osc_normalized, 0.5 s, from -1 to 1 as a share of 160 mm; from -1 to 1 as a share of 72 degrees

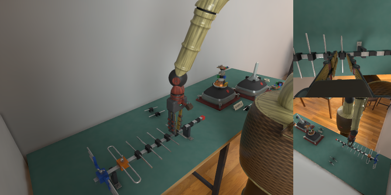R 412 294 865, 1 1 -100, 6 -100 -1, 34. Base. Camera -126 794 1432, 75 -47 -47, -55 -83 -5

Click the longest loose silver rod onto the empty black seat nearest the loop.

[0.092, -0.046, 0.178, -0.001, 0.000, 0.065, 0.48, 0.000, 0.000, 0.000]
